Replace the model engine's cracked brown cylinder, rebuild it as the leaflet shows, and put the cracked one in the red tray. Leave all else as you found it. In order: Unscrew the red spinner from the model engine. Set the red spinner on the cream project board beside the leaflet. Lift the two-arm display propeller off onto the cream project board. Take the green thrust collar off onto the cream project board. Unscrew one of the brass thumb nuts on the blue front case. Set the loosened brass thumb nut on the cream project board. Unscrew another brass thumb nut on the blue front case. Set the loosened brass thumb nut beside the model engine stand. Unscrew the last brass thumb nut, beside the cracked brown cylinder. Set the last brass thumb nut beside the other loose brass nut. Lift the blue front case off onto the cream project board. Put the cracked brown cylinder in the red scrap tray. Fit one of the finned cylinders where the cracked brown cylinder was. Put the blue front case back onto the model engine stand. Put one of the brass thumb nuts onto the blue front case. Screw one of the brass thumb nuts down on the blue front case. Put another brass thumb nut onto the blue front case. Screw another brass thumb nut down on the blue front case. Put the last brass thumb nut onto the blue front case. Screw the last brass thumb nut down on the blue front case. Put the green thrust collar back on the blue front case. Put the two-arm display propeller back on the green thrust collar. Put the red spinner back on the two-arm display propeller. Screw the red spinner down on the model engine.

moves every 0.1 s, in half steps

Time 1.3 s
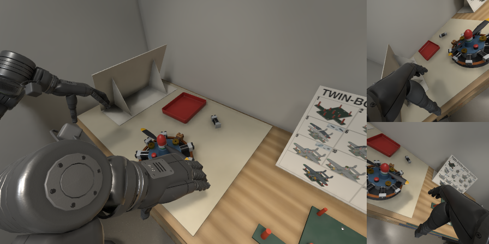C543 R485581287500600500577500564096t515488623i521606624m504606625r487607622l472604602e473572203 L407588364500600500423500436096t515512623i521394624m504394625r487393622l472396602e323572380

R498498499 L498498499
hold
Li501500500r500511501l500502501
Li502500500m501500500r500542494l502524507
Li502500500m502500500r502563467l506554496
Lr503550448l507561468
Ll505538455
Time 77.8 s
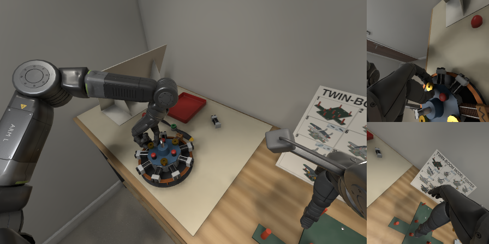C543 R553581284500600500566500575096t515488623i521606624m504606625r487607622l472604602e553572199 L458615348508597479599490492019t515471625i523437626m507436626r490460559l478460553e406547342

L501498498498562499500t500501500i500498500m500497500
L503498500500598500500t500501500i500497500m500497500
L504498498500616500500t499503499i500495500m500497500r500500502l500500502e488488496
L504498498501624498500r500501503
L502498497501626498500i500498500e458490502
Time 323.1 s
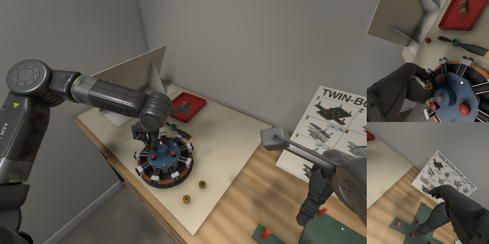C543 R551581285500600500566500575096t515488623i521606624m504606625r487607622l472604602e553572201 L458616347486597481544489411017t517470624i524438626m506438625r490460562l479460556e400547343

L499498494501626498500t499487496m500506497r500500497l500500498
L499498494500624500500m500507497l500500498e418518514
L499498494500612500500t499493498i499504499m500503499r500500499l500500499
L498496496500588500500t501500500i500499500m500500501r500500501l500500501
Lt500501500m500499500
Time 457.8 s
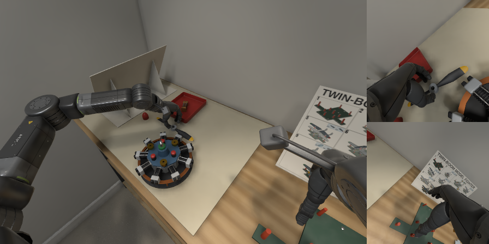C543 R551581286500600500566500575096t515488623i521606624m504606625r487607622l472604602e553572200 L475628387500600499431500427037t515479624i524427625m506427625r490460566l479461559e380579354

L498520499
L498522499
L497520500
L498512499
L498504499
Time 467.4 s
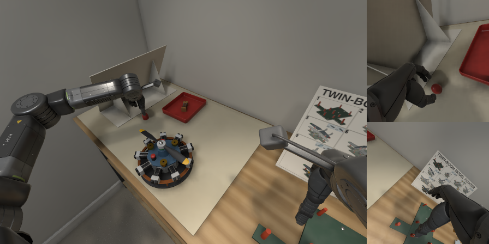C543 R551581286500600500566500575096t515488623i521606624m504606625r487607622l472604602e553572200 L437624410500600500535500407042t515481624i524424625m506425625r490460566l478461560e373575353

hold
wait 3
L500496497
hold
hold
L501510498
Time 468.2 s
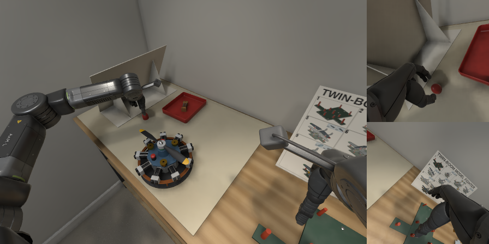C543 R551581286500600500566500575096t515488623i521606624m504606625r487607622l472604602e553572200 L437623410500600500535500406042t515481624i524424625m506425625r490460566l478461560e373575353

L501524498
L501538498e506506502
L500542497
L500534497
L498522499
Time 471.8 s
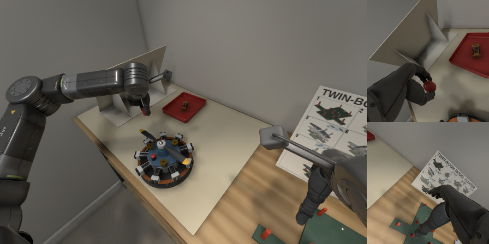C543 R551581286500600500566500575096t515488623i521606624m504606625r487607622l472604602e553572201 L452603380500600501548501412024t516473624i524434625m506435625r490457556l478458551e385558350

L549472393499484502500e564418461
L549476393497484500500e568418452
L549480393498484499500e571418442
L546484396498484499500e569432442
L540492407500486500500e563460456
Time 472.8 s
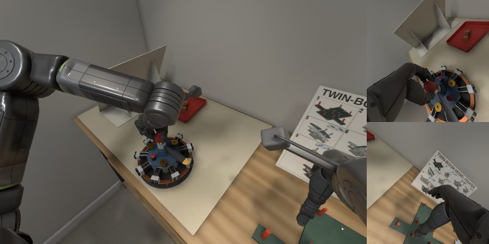C543 R552581285500600500566500575096t515488623i521606624m504606625r487607622l472604602e553572201 L470599341500600500565501424024t516473624i524434625m506435625r489457556l478458551e410533330

hold
hold
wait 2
L496498502
hold
hold
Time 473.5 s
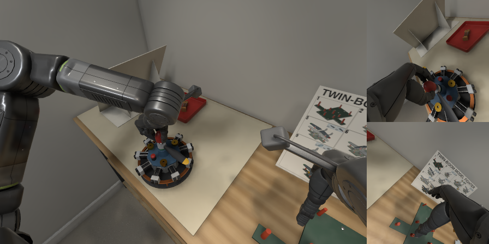C543 R551581285500600500566500575096t515488623i521606624m504606625r487607622l472604602e553572200 L470599341500600500564500423024t516473624i524434625m506435625r489457556l478458551e410533330

hold
L496504499
L494510501
L494512501
L494512501
L497512500t500487496m500505498
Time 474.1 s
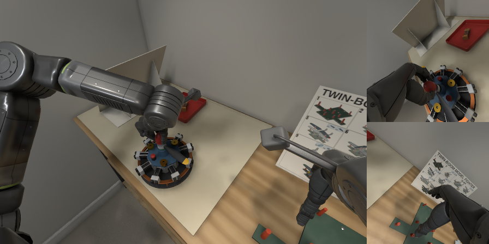C543 R552581285500600500566500575096t515488623i521606624m504606625r487607622l472604602e553572200 L469601341500600500564500423024t516473624i524434625m506435625r489457556l478458551e410534331

L497510500
L497506500
hold
hold
L498498499500522500500
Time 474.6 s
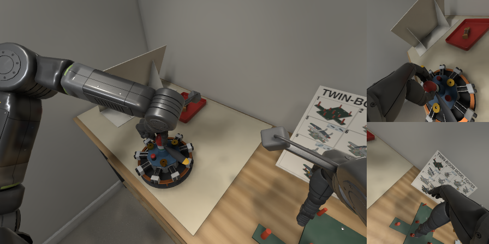C543 R552581285500600500566500575096t515488623i521606624m504606625r487607622l472604602e553572200 L469603341500600500564500423024t515473624i524434625m506435624r489457556l478458551e411534332

L498498499500548500500
L498498499498578499500e444500517
L498498499498598499500
L497498498500610500500
L497498498500612500500e400534536
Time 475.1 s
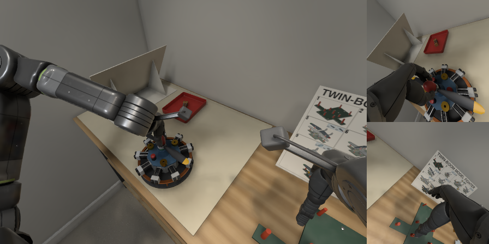C543 R551581285500600500566500575096t515488623i521606624m504606625r487607622l472604602e553572201 L470603341500600500502500400024t515473624i524434625m506435624r489457556l478458551e395536337

L498498499500612500500
L498498499498612499500e398558532
L497498498498610499500
L497498498500606500500
L498498499500602500500e445562521
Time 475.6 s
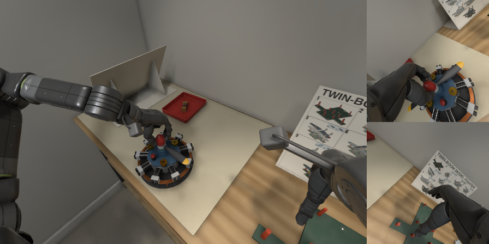C543 R551581286500600500566500575096t515488623i521606624m504606625r487607622l472604602e553572201 L470603341499600500418500442024t515473624i524434625m506435625r489457556l478458551e372551344

L498498499500598500500
L498498499498596499500i498508498e487564523
L498498499500598500500
L498498499500602500500e532562528
L498498499500608500500t501489498i499507498m501505499
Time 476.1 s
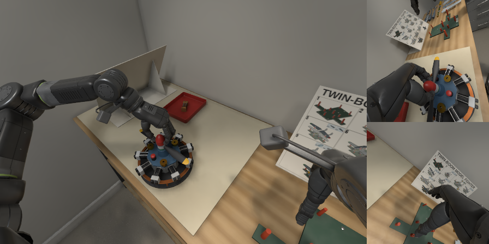C543 R551581286500600500566500575096t515488623i521606624m504606625r487607622l472604602e553572201 L470603341499600500403499523024t515473624i523434625m506435624r489457556l478458551e370565350

L498498499498596499500t500496499i500503499m500502499
L497498498501572498500t500501500i500499500m499500500
L497498498501524498500m500499500
L497498498502478501500t500501500i500498500m500498500
Re500500500 L497500498502436501500t500502500i500498500m500497500e457482489
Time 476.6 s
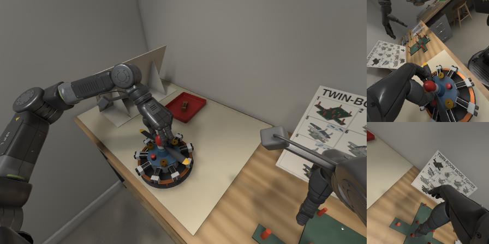C543 R551582286500600500566500575096t515488623i521606624m504606625r487607622l472604602e553572200 L470603341500600500421500561027t515475624i524432625m506433625r489457556l478458551e377571352

L498498499502410501500t500503500i500496500m500496500
L498496499501400498500t500503500i500497500
L500498497500400497500m500497500r500501502l500501501e471464482
L500498497500400497500i500499500m501498500r500502505l501502505
L501498498498400499500t500501500i500499500r500501504l500501503
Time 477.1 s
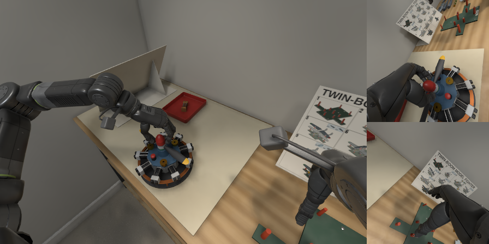C543 R551582286500600500566500575096t515488623i521606624m504606625r487607622l472604602e553572201 L469603341500600500401500483035t515478624i524428625m506428625r490458558l478459553e368562348

L501496498500398500500r500501506l501501505
L500498497500396500500r500501505l501501504e557438486
L500496497500392500500m500499500
L498496499500390500500l500500502
L500498500500386500500r500500501l500500501e604444475
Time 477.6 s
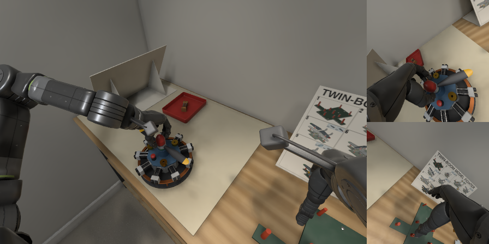C543 R551581285500600500566500575096t515488623i521606624m504606625r487607622l472604602e553572201 L469603341500600500453500412036t515479624i524428625m506427625r490459565l479461559e382548345

L500500500500386500500r500500501
L500498497499386502500t500496500i500505500m500504500e606462466
L498500496499386502500e599460456
L497498498500400503500i500505500m500504500e583464453
L498496499502422501500t500497500i500505500m500504500e562468457
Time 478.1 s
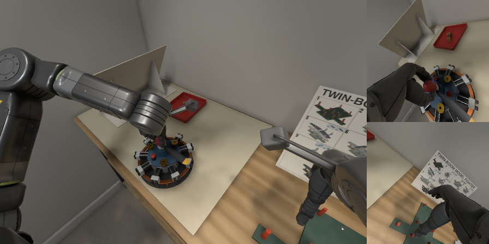C543 R552581285500600500566500575096t515488623i521606624m504606625r487607622l472604602e553572201 L470603341500600500546500411029t515476624i524432625m506431625r490459566l478461559e406538336

L498498499500466500500t500502500i500505500m500504500e527478473
L497498500500514500500i500499500m500504500
L496500499498558499500t500498499i499502499m500501499
L497498498498590499500t501491499i499505499m500503499r500500498l501500498
L498498499500608500500t501485497i499508498m500505498r500500497
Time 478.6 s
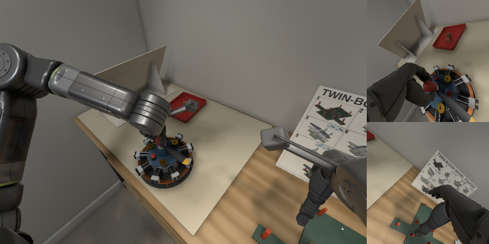C543 R551581285500600500566500575096t515488623i521606624m504606625r487607622l472604602e553572201 L470603341500600500529500404026t516475624i524434625m506434625r490459565l479461559e402536335

L497498500500612500500t500489498i499507498m500504498l501500497
L497498500500614500500t500493499i499505499m500503499r500500497
L497498500500612500500r500500497l501500498e396556535
L498498499500612500500t500491498i500506498l501500498
L497498498500608500500t500489497m500504499r500500497l500500498
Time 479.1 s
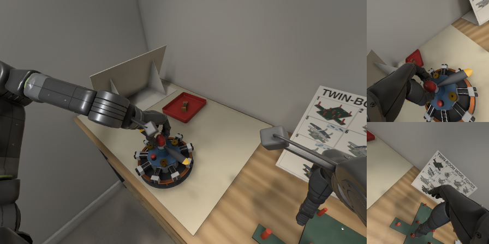C543 R551581286500600500566500575096t515488623i521606624m504606625r487607622l472604602e553572201 L470603341499600500436499423025t516474624i523434625m506434625r490460561l479461555e377548344

L498500499498604499500t500487497i499507498m500505498l500500498e435562518
L498498499500600497500t500490497m500504498r500499497l500499498
L498498499501598498500t500492498i499506499m500503499l500499498
L498498499500596500500t500493498i499505499r500499498
L498498499500596500500r500499498l500499499
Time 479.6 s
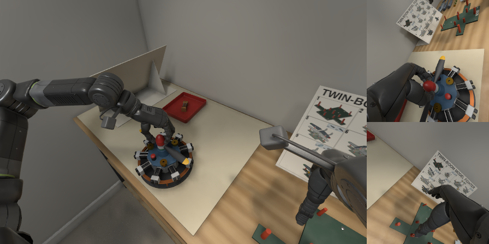C543 R551581286500600500566500575096t515488623i521606624m504606625r487607622l472604602e553572201 L469603341500600500400500499025t515474624i524434625m506434625r490459557l478460552e368562348

L498498499500602500500t500491498i499506498
L498498499501602498500t500495499i500504499m500502499r500499500
L498498499501586498500t500499500i500501500m500501500r500500501l500501500
L500498497501560498500t500501500i500499500m500499500r500501501
L498498496500530500500t500502500i500498500m500498500
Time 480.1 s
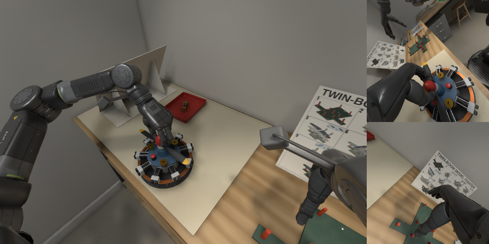C543 R551581286500600500566500575096t515488623i521606624m504606625r487607622l472604602e553572201 L470603341500600500426500568027t516475624i524433626m506433625r490458557l478460551e379569352

Lt499502500i500498500m500497500
Lt500502500i500497500m500497500
Lt500503500i500497500m500497500
Lt500502500i500496500m500497500r500500503l500500503
Lr500501504l501501503
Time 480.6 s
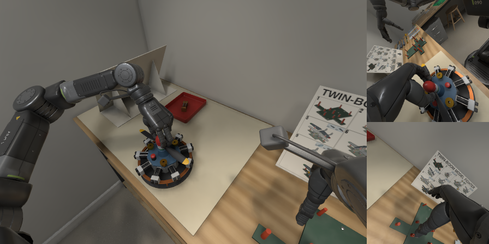C543 R551581286500600500566500575096t515488623i521606624m504606625r487607622l472604602e553572201 L469603341500600500429500571035t515479624i524429626m506429625r490459558l478460552e380569353

L500498500500492500500r500502504l501501506
L498498499500472500500r500500505
L498498499500446500500
L498498499500420500500r500499503l500500502
L498496499500404500500r500500502e448470482
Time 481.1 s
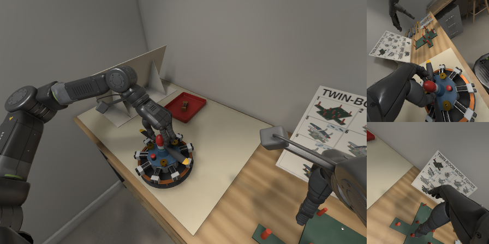C543 R551581286500600500566500575096t515488623i521606624m504606625r487607622l472604602e553572201 L470603341500600500410500543036t515479624i524427626m506428625r490460565l479461558e373568351

L497496498501398498500
L500496497501400498500
L500498497500402500500
L501498498500402500500e523450487
L500498500500400500500
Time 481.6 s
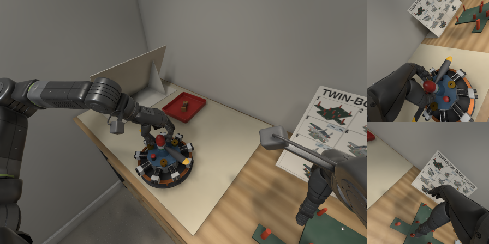C543 R551581286500600500566500575096t515488623i521606624m504606625r487607622l472604602e553572201 L469603341500600500409500459036t515479624i524427626m506428625r490460566l479461559e370558347

L500498500500396500500e564438484
L500498497500390500500
L500496497500386500500e598434473
L500496497500386500500
L498498499500384500500t500498501i500504500m500502501
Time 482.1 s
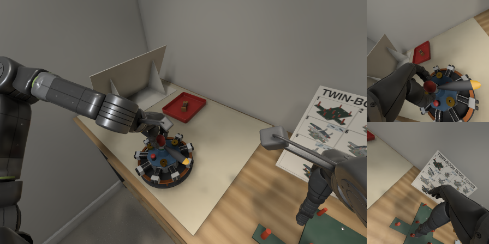C543 R551581286500600500566500575096t515488623i521606624m504606625r487607622l472604602e553572201 L470603341500600500480500402037t515479624i524427626m506428625r490460566l479461559e389543342

L498500499500386500500t500496501i500506500m500504501e604470468
L498500499499390502500t500495500i500506500m500505500e595470460
L497498498499410502500t500494500i500506500m500506500e573470459
L497498498500438500500t500494500i500506500m500506500
L497496498500486500500t500499499i500502499m500501499
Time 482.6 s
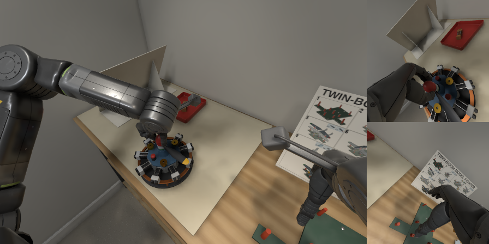C543 R552582285500600500566500575096t515488623i521606624m504606625r487607622l472604602e553572200 L470603341500600500559500419026t515474625i524434626m507433626r490460566l479461559e409536333

L497498498500532500500t501494498i499504498m500504498r500500499
L498498499500574500500t502488497i498507498m499506497r500500497l501499498e449502516
L498498499500600500500t501485496i498508498m499507497
L498498499500610500500r500500497l501499497
L497498500498612499500i499509498m500507498r500500497
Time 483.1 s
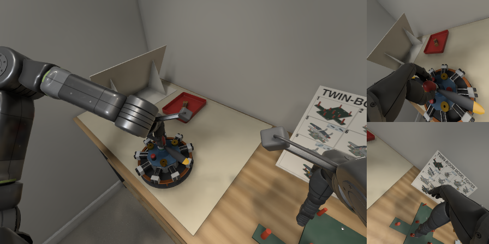C543 R551581285500600500566500575096t515488623i521606624m504606625r487607622l472604602e553572200 L470603341500600500502500400024t516472624i523434626m506434625r491460563l479460557e396538338

L497498500498614499500t499487497l500500498
L497498500500614500500r500500497l500500498
L497498498500610500500e410562523
L497498498500606500500t499486496i499507498r500500497l500500498
L497498498500602500500
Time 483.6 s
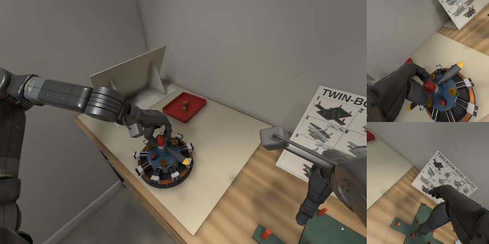C543 R551582286500600500566500575096t515488623i521606624m504606625r487607622l472604602e553572201 L470603341499600500419500442024t516473624i524435626m506434625r491460559l479460554e372553346

L497498500500598500500r499499498l500499498
L497498500498596499500
L498498499498594499500e506540515
L498498499497598500500t498487496i499508497r500499499l500499499
L498498499499604502500t498488497i499507498
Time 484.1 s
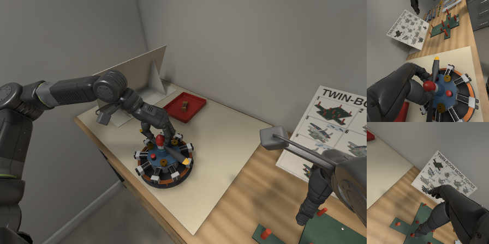C543 R551581285500600500566500575096t515488623i521606624m504606625r487607622l472604602e553572201 L469603341500600501403500523023t516472624i524435626m506434626r490459557l478459552e370565350

L498498499499596502500t499495499i499503499m500503499
L498498499497576500500t500501500i500500501m500499500r500501501l500501501
L498498499497530500500t500501500i500499500
L498498499499482502500t499502500i500499500m500498500
L497498498500440500500t499502500i500498500m500498500e463482489
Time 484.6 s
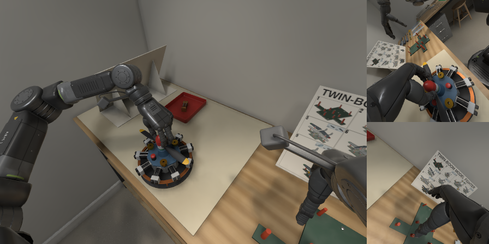C543 R551582286500600500566500575096t515488623i521606624m504606625r487607622l472604602e553572201 L470603341500600500421500561027t516475624i524433626m506432626r490460557l478459552e377569352

L497498498500412500500t500504500i500496500m500496500
L498496499500400500500t500504500i499494500m500496500r500500502l500500502
L500496497500400500500r500499505l500500503
L501498496498402499500t499502500i500498500r500500505l501501503e491456483
L500498497498404499500t499501500
